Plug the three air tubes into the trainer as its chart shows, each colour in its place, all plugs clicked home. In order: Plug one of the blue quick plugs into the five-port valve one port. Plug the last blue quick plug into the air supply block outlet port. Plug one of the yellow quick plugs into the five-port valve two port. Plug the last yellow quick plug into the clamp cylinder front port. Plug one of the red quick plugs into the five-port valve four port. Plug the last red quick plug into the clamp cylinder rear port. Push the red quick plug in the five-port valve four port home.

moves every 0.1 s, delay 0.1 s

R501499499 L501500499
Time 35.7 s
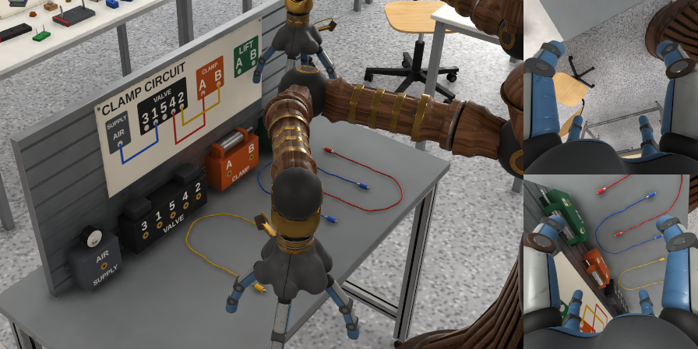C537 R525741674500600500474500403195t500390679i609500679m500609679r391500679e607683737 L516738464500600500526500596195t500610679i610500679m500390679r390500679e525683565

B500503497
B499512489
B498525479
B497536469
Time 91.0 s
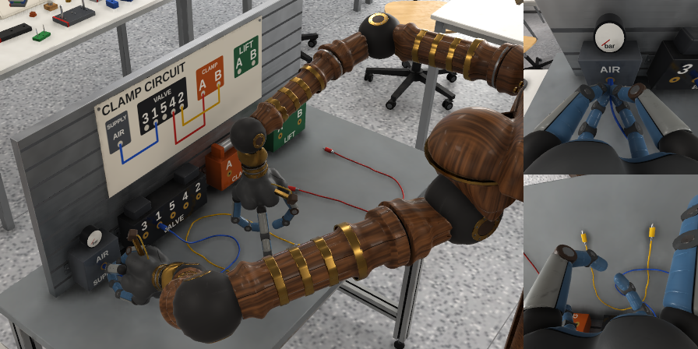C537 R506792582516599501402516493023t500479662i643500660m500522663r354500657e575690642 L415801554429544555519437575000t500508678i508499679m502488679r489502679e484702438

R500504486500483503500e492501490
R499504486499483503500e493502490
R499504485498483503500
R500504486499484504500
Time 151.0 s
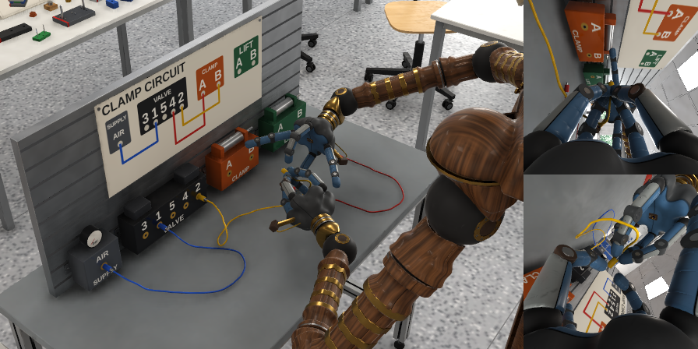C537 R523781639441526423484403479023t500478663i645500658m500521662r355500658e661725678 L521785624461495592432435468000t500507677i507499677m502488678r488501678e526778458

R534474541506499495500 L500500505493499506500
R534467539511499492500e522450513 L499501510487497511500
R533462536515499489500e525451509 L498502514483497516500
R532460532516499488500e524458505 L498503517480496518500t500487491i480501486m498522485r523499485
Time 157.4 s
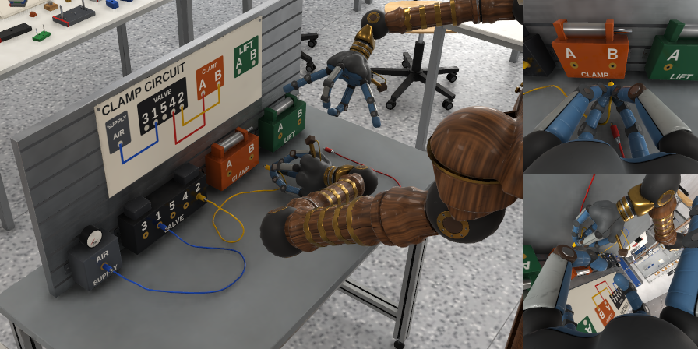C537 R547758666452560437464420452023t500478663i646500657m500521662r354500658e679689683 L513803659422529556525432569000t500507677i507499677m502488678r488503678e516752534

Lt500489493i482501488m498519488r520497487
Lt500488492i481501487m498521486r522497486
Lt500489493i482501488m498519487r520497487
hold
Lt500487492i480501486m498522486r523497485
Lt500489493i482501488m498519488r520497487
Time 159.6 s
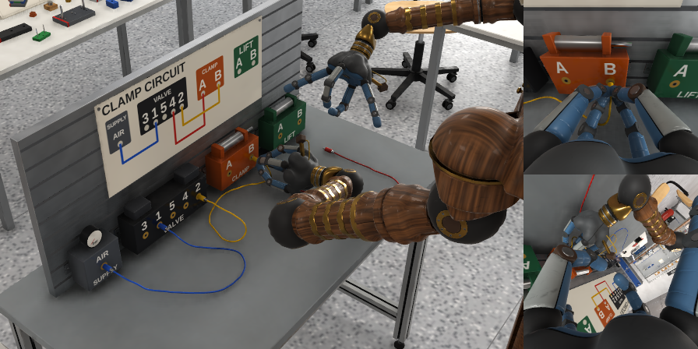C537 R547758666452561437464420452023t500478663i646500657m500521662r354500658e679689683 L503803667419516557531430564000t500506677i507498677m501488678r488503678e520750540

L490498504
L493498501r528497480
L496498499
L498498498
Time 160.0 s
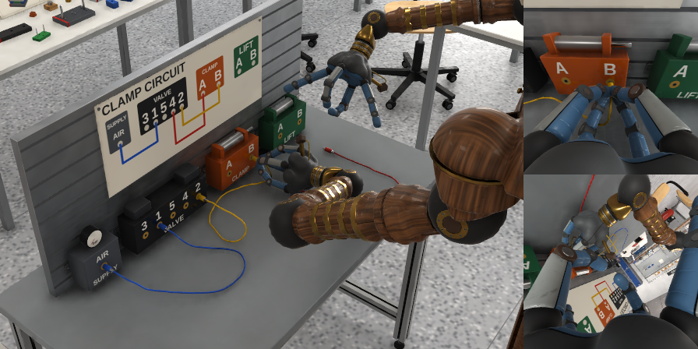C537 R547758666452560437464420452023t500478663i646500657m500521662r354500658e678689683 L503803667419515557532430564000t500506677i506497677m501488678r488504678e520751540

L499498497
L499498498
hold
hold
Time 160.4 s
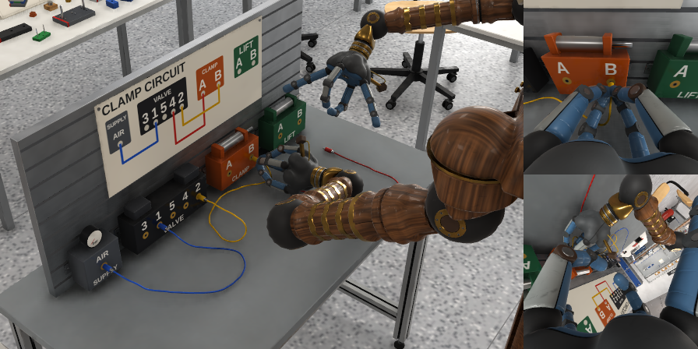C537 R547758666452561437464420452023t500478663i646500657m500521662r354500658e679689684 L503803667419515557532430564000t500507677i506497677m500488678r488504678e519751540

hold
hold
L497499500
L495499502
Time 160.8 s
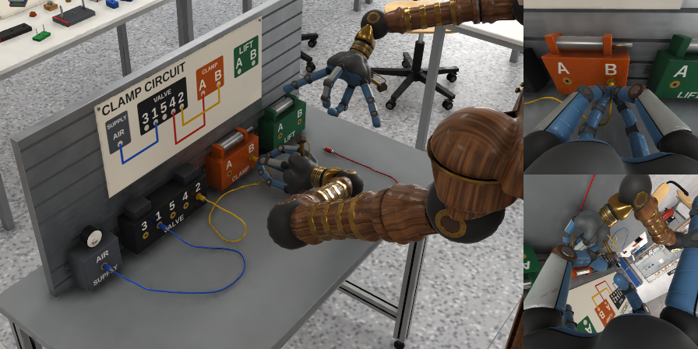C537 R547758666452561437464420452023t500478663i646500657m500521662r354500658e679689683 L503803667419515557532430564000t500507677i506497677m500488678r488504678e519751540

L493499503
L491499504
L489498506
L488498507
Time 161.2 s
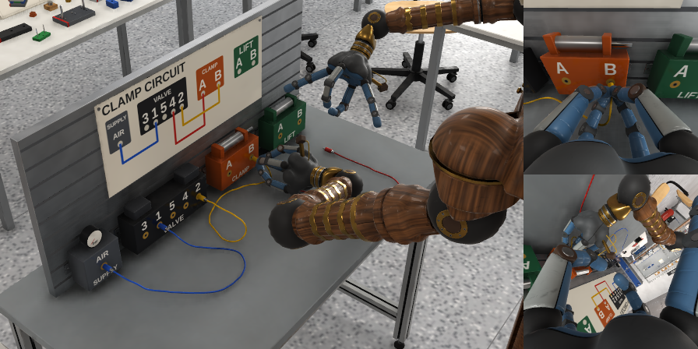C537 R547758666452561437464420452023t500478663i646500657m500521662r354500658e679689683 L503803667419515557532430564000t500506677i506497676m500488678r488504678e520751540

L487498506
hold
L490499503
L494498500
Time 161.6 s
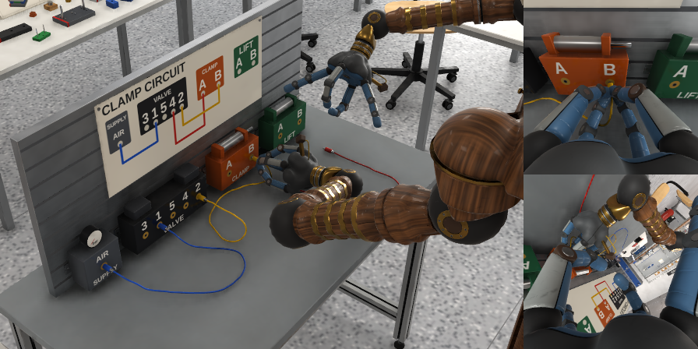C537 R547758666452560437464420452023t500478663i646500657m500521662r354500658e678689683 L503803668419515557532430564000t500507677i506496676m498487678r488505678e520751540

L497498498
L500498497
L501498497
hold
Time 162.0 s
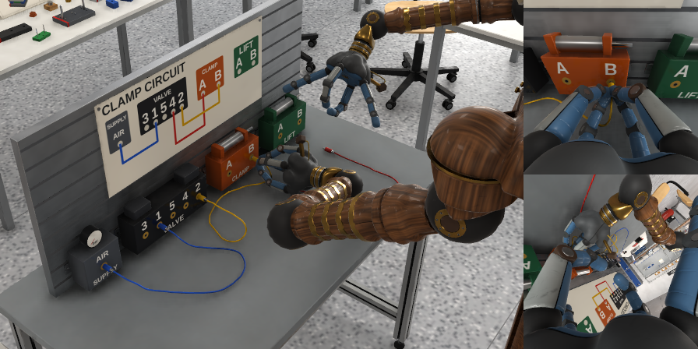C537 R547759667452560437463420452023t500478663i646500657m500521662r354500658e678689684 L503803667419515557532430564000t500507677i506496676m498487679r489506678e519751540

Lr528494481
Lt500498499i496504498m503509495r508494496
Lt500490494i485504491m503520488r519494489
Lt500485490i479504485m503526483r525494483
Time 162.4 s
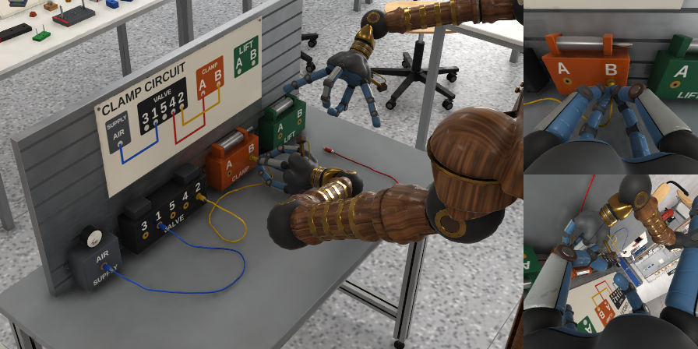C537 R547758666452561437464420452023t500478663i646500657m500521662r354500658e679689683 L503802667419515557532430564003t500508678i507496677m497486679r487506679e519751539

Lt500487491i481504487m503524485r524494485
hold
L502499498t500487492
L505499496t500492496i489504494m503516491r516494491
L508499493
L511499490t500490494i486504491m503519489r519494489
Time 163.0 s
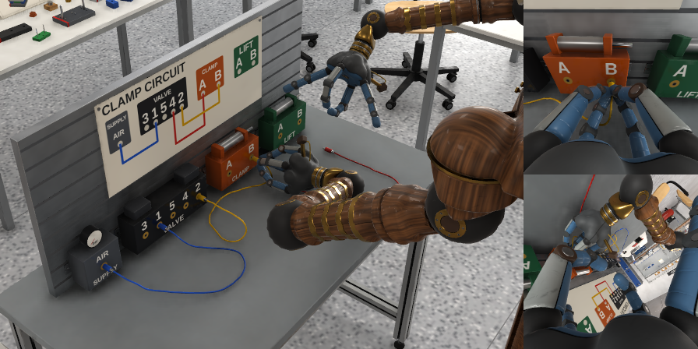C537 R547759666452560437464420452023t500478663i646500657m500521662r354500658e679689683 L504803666419515557532430564000t500507677i505497676m497488679r488505678e520751539

L514499488t500493495i489503493m503515491r515495491
L516499486t500496498i495503497m503510495r510495495
L517499486t500498499i497503499m503508496r508496496
L516499487i497503498
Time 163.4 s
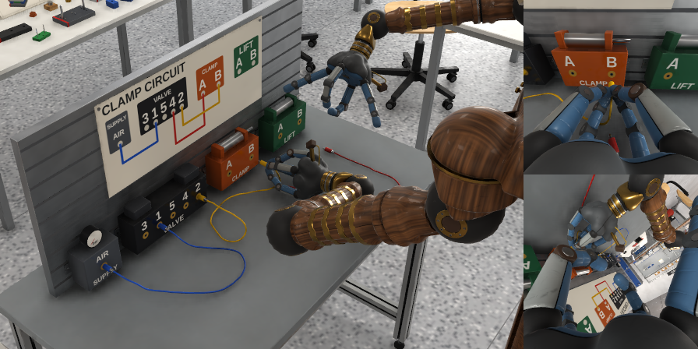C537 R547758666452560437464420452023t500478663i646500657m500521662r354500658e679689683 L511803661419515557532430564001t500508678i505497676m498488679r488504679e519753537

L512499490
Lt500496498
hold
hold
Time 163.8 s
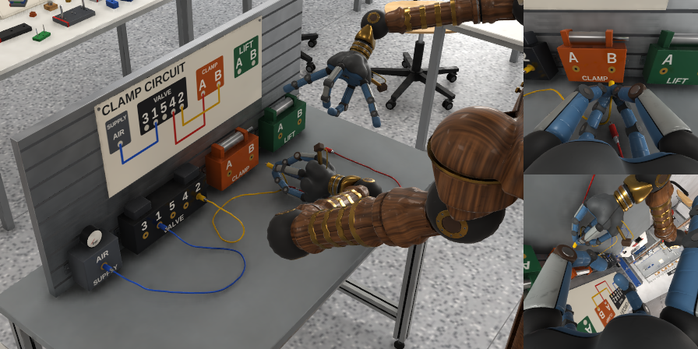C537 R547758666452560437464420452023t500478663i646500657m500521662r354500658e679689683 L515803658419515557532430564001t500508678i507498677m499487679r488504679e519754535

hold
L492496504497501496500e494492502
L485493509493501491500r508496496e488486502
L481492510493501490500
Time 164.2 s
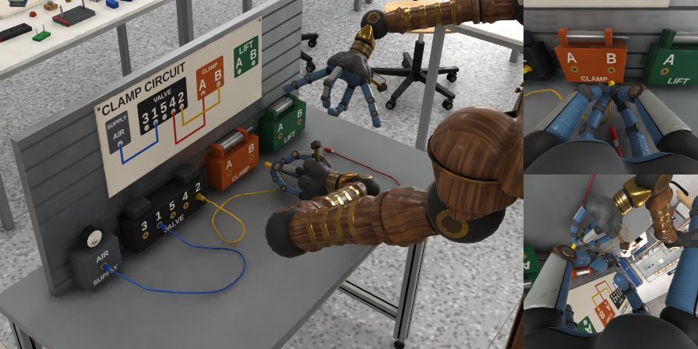C537 R547758666452560437464420452023t500478663i646500657m500521662r354500658e679689683 L511802660421522556528431567001t500508678i507498677m499487679r488504679e517751536

L483493510494501491500
L487495508496501495500
L491497506
L493499504500500499500
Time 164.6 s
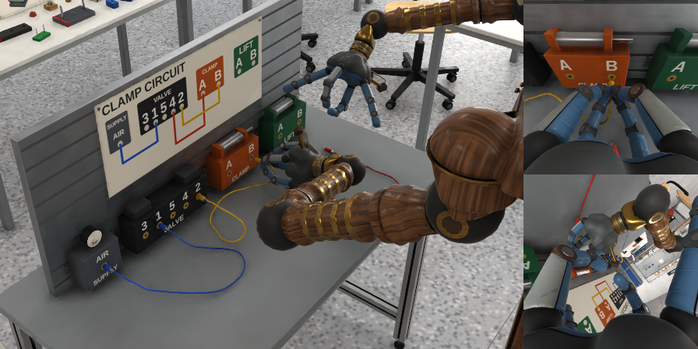C537 R547758666452561437464420452023t500478663i646500657m500521662r354500658e679689683 L506801664423532555523433571001t500508678i507498677m499487679r488504679e514748536

L494499503
L494499503
L493498503
L492498504i494502497m501509495r509497495
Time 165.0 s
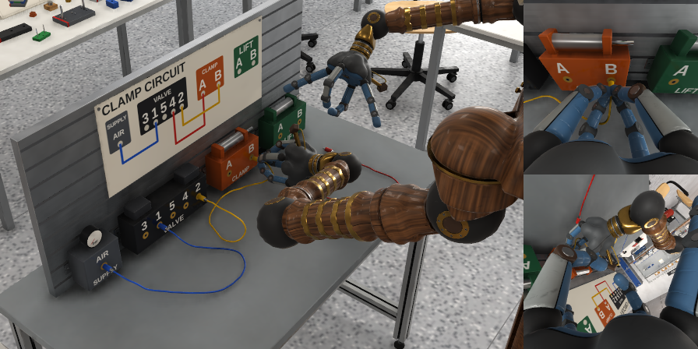C537 R547758666452561437464420452023t500478663i646500657m500521662r354500658e679689683 L504801666424533555523433571001t500508678i507498677m499487679r488503679e514747537

L491499505t500495497i493502496m501511494r510497494
L489499505t500494497i492502496m501512494r511497494
L487499505t500493496i491502495m501513493r513497493
Lt500492495i490502494m501514492r514496492
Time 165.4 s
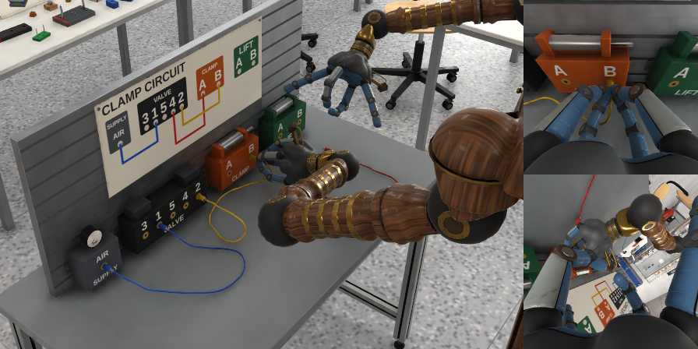C537 R547758666452560437464420452023t500478663i646500657m500521662r354500658e679689683 L502801668424533556523433571001t500508678i506498676m499487679r488503679e514747537

Li489503494m501515491r515497492
L495498501t500491494i488503493m501517490r516497491
L498498498t500489494i487504492m501518490r518497490
L501498496t500488493i486504491m501519489r519497489
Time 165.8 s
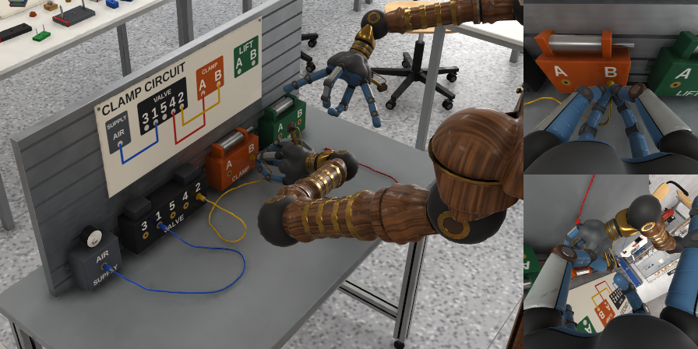C537 R547758666452560437464420452023t500478663i646500657m500521662r354500658e678689683 L502801667424533555522433571002t500509678i506496677m499487679r487503679e514747537

L504498495t500487492i485504490m501520488r520497488
L504498495i483504490m501521487r522496487
Lt500486491i482503489m501522486r523496486
Lt500485491i481503488m502523485r524497485
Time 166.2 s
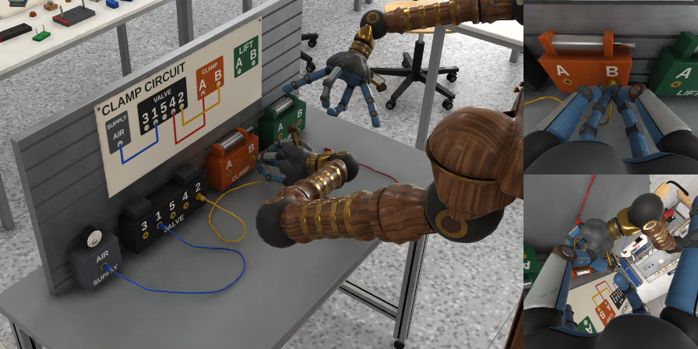C537 R547759666452560437463420452023t500478663i646500657m500521662r354500658e679689684 L502801667423533555523433571002t500509679i506497677m498487679r487503679e514747537

Lt500484490i480503486m502525484r525497484
R500499498501499500500
R499502497502492499500 L503499498t500491493i489503491m502517488r517497488
R497505495504484498500 L505499497t500507500i506503499m502501496r501497496
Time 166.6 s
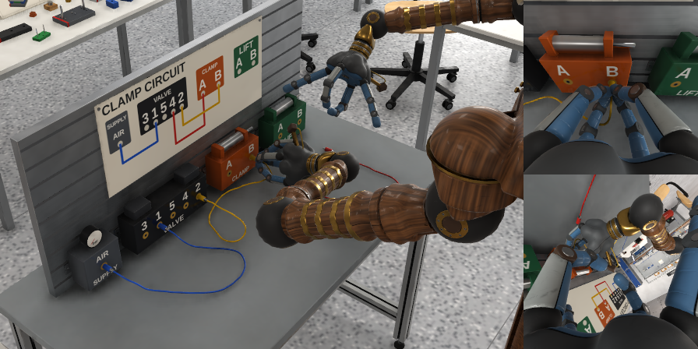C537 R547759666455562435466421449023t500478663i646500657m500521662r354500658e676689684 L502800666423533555523433571003t500510679i506497677m498487679r487503679e514747537

R494508493506478498500 L511496492t500510499i517503502m502490499r490497499
R494509492507474498500 L520490485t500511500i518502503m503488500r488496500
R494510491508471497500 L527478478500500501500t500510501m501488501r487498502
R494510491508471498500 L530467474501500501500m501493501r494499501
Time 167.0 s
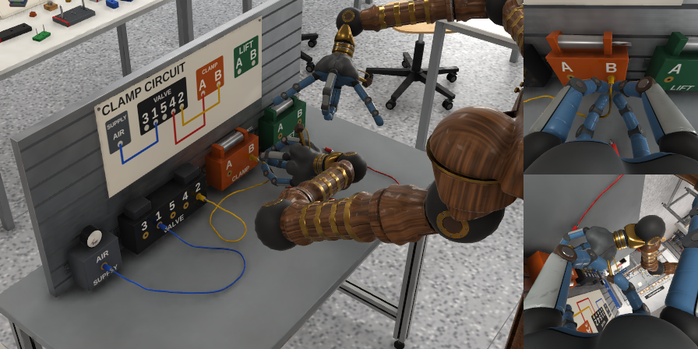C537 R546763664479568430483427434023t500478663i646500657m500521662r354500658e662689685 L508797662424533556523433571022t500520678i521500678m500478678r478500678e513748535

R494510491508472499500 L529465465505499499500m500498501r499500501
R495510491508472499500 L525468455509498498500m500501500
R494509490509471500500 L520478445514498497500
R494509490509471501500 L514489439519498497500
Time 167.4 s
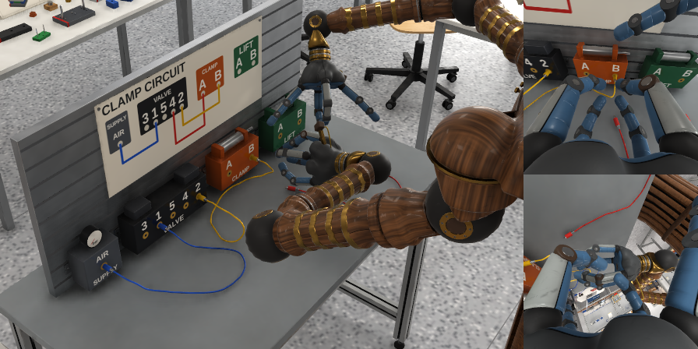C537 R544769660512577437517436425023t500478663i646500657m500521662r354500658e634687681 L521783643424528559520424562031t500525679i525500679m500474679r475500679e507750522

R495510490508472502500 L511496436521497497500
R495510490508472503500 L510499435521497496500
R496510491507471504500 L510500436521497496500
R496510491507471505500 L509501438521497496500
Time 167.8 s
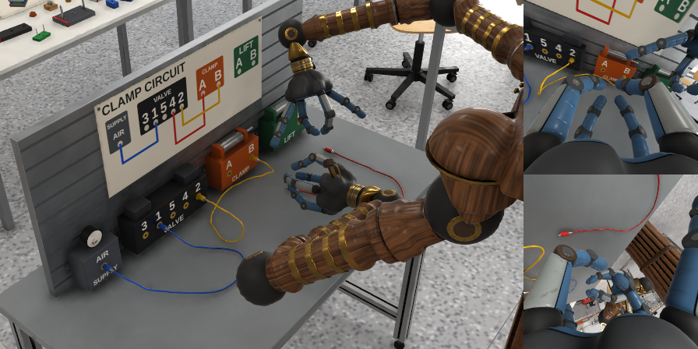C537 R543774657532584456552445434023t500478663i646500657m500521662r354500658e620685676 L526781615424514564513407536031t500525679i525500679m500475679r475500679e504758499

R496511491506472505500 L508501447518498496500e507517452
R497510490506472505500 L506500459514498497500e515523453
R497510490505472506500 L504500477508498499500e513517472
R497509491504472507500 Le506507491
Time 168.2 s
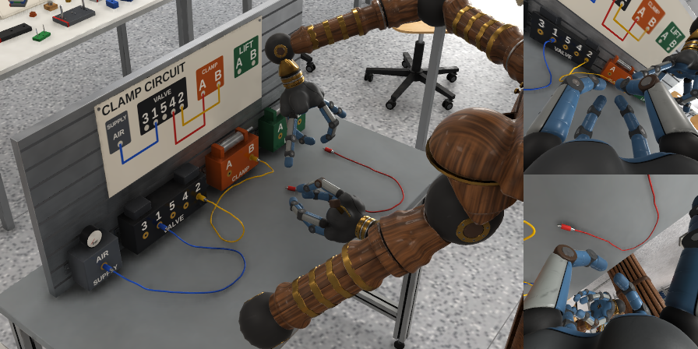C537 R541778655539589476577454455023t500478663i646500657m500521662r354500658e614684674 L528781598424505564507402517031t500525679i525500679m500475679r475500679e506763484

R497510492503473507500
R498511492502473508500
R498511491501472508500
R498510491500472508500 L501499498
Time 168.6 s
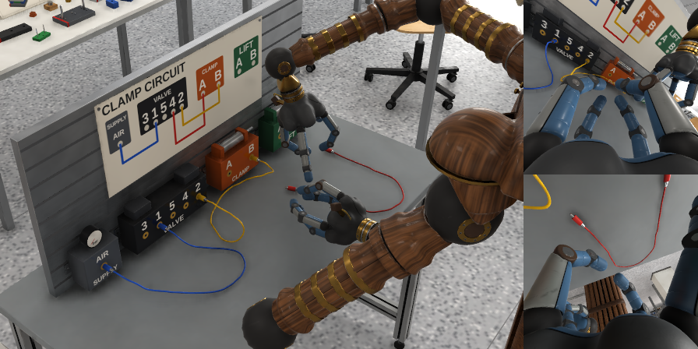C537 R540784652535593495593464491023t500478663i646500657m500521662r354500658e612682672 L528781598423504564508402516031t500525679i525500679m500475679r475500679e508765481

R498509491500473508500
R499509492499473508500
R499510492498472507500
R498511492497472507500
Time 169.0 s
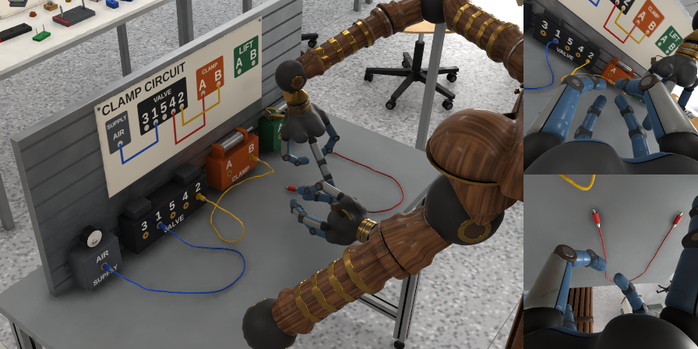C537 R538788649524597507591475532023t500478663i646500657m500521662r354500658e614682673 L528781597423504564508402516031t500525679i525500679m500475679r475500679e508765481

R498511493496473507500
R499510493495473506500
R499510493495473506500
R498511493494473506500
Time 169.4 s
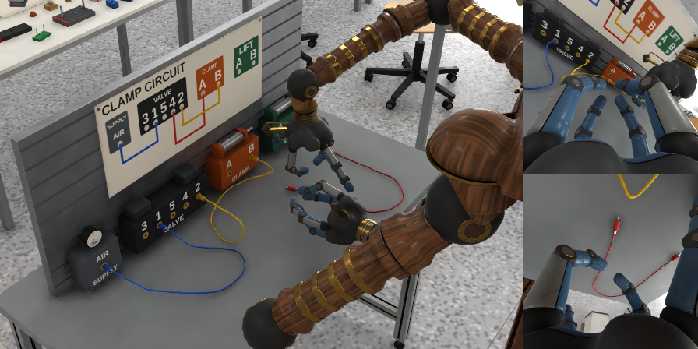C537 R536793646511599509571486569023t500478663i646500657m500521662r354500658e618684675 L528781597423504564508402516031t500525679i525500679m500475679r475500679e508765481

R498512493494473505500
R498513494494474504500
R499517495495480503500
R500520497497487503500
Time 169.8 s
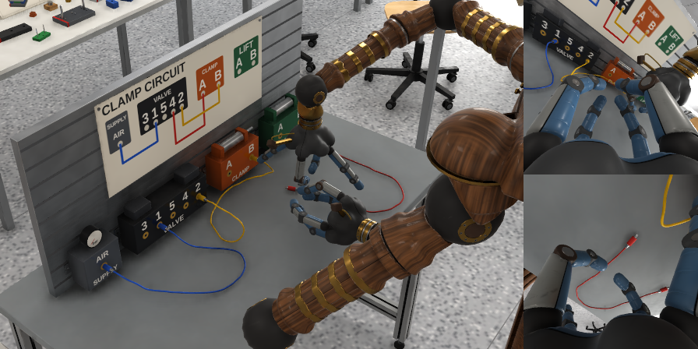C537 R535801643502600501535498594023t500478663i646500657m500521662r354500658e624690677 L528781597423504564508402516031t500525679i525500679m500475679r475500679e508765481

R500513498499494502500
hold
R500499499500500500500
hold
hold
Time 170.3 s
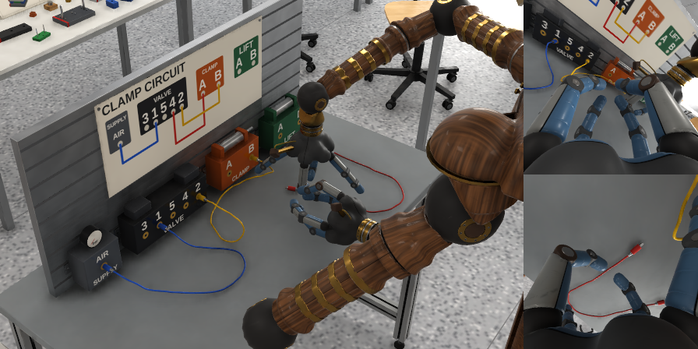C537 R535804643500600500530500595023t500478663i646500657m500521662r354500658e624692678 L528781597423504564508402516031t500525679i525500679m500475679r475500679e508765481

R501509507500498500500
R501520515500496500500
R501525515500496500500
R501523511500496501500
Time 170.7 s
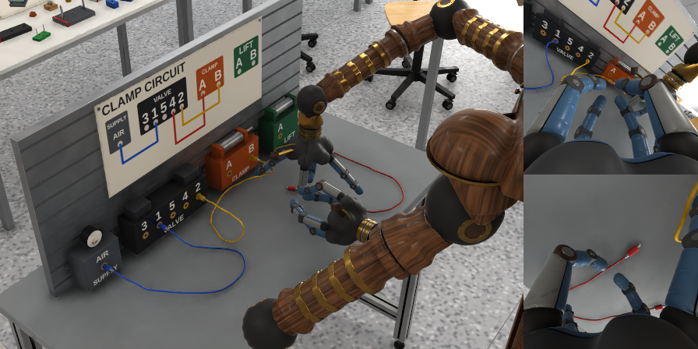C537 R535810647501600500526500596023t500478663i646500657m500521662r354500658e624695677 L528781597423504564508402516031t500525679i525500679m500475679r475500679e508765481

R501518506
R501513501
R500506499
hold
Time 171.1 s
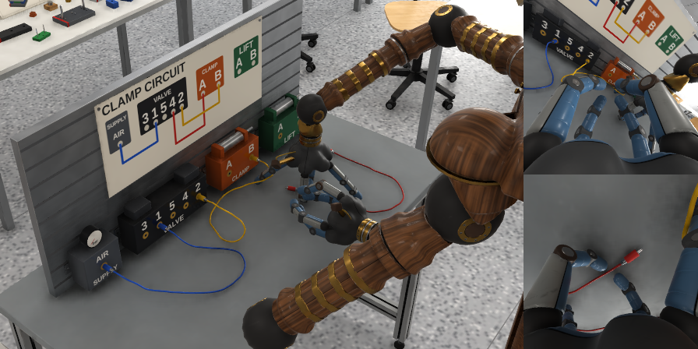C537 R535818650500600500524500597023t500478662i646500657m500521662r354500658e624700677 L528781597423504564508402516031t500525679i525500679m500475679r475500679e508765481

R501500499500500500500m500501501
hold
Rt500502501m500498501
Rt500504501m500496501
Rt500504500
Rt500505500m500495500
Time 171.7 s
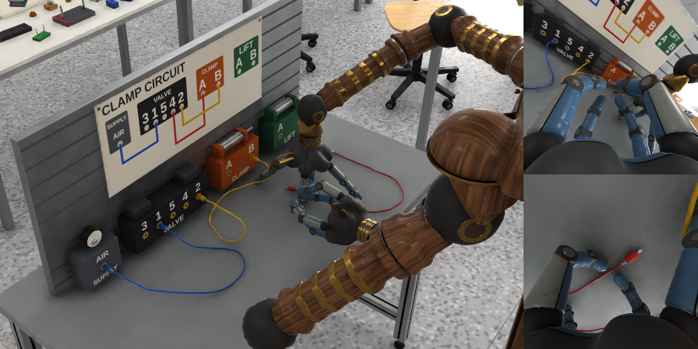C537 R535818650500600500524500597017t500481663i646500657m500518663r354500658e624700677 L528781597423504564508402516031t500525679i525500679m500475679r475500679e508765481

Rt500505500m500495500
Rt500505500m500495500
Rt500505500m500496500
Rt500504500m500496500
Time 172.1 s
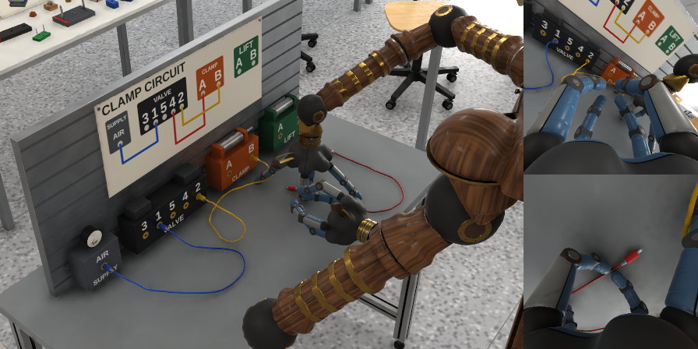C537 R535818650500600500524500597005t500488662i646500657m500513662r354500658e624700677 L528781597423504564508402516031t500525679i525500679m500475679r475500679e508765481

Rt500504501m500496501
Rt500504501m500496501
Rt500504501m500495501
Rt500505500m500494501
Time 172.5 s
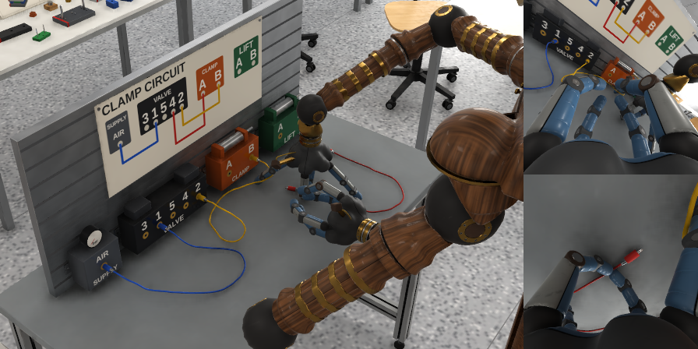C537 R535818650500600500524500597000t500491663i646500657m500510663r354500658e624700677 L528781597423504564508402516031t500525679i525500679m500475679r475500679e508765481

Rt500503498i499500501m500496497
Rt500506495i495500504m500492494r504500503
Rt500508493i492500506m500489491r507500506
Ri492500506r508500506
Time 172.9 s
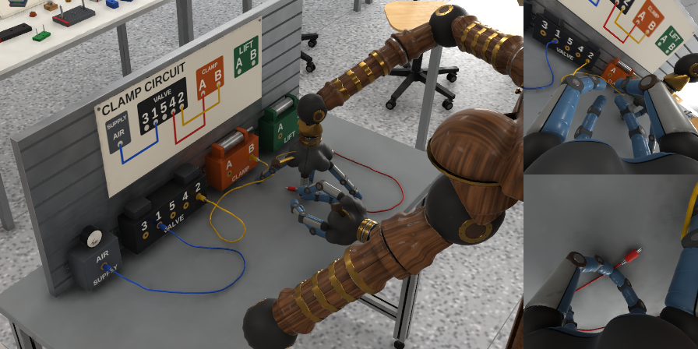C537 R535817650500600500524500597000t500492664i645500658m500509664r355500659e624700677 L528781597423504564508402516031t500525679i525500679m500475679r475500679e508765481

Ri492500506r508500506
Ri492500506r508500506
R501500499i492500505r508500505
R502495498i492500505r508500505
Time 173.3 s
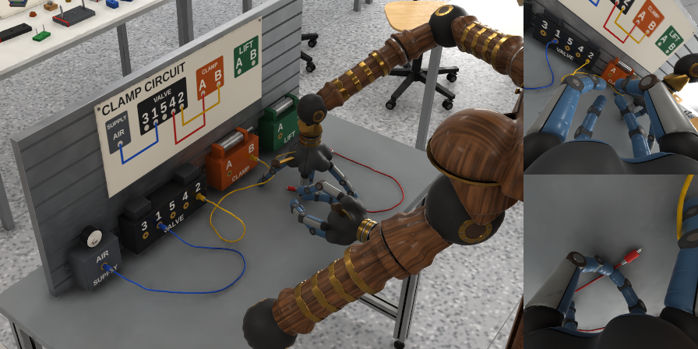C537 R535818650500600500524500597000t500492664i636500665m501509664r363500665e624700677 L528781597423504564508402516031t500525679i525500679m500475679r475500679e508765481

R506489495i492500505r508500505
R515488487i492500505r508500505
R522492482i493500504r508500505
R517502486i492499504r509500505
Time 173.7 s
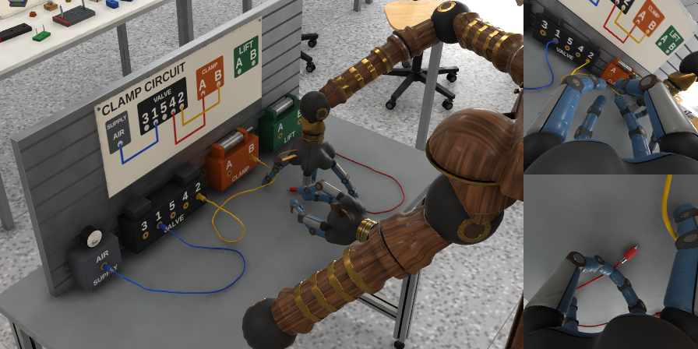C537 R538814647500600500524500597000t500492664i629501670m501509664r372500671e627697678 L528781597423504564508402516031t500525679i525500679m500475679r475500679e508765481

R507510494i493499504r509500504
R501509498i495500503r507500503
R500504499i495500503
Ri494500503
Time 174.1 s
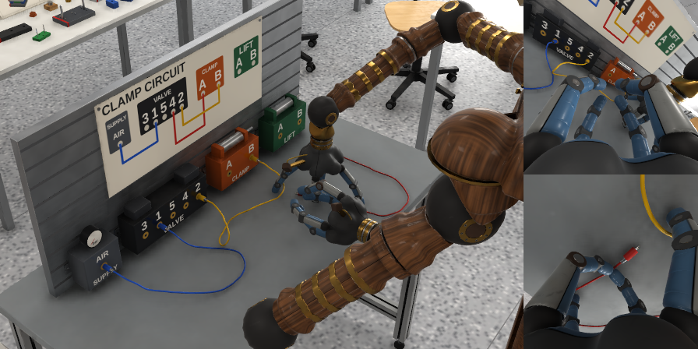C537 R542816644500600500524500597000t500492664i622500673m501509664r379501674e628698679 L528781597423504564508402516031t500525679i525500679m500475679r475500679e508765481

hold
hold
R501500499i496500502r504500502 L493499501504503494500
R500494499t500503496i501500500m499494494r499500500 L486499502508507488500
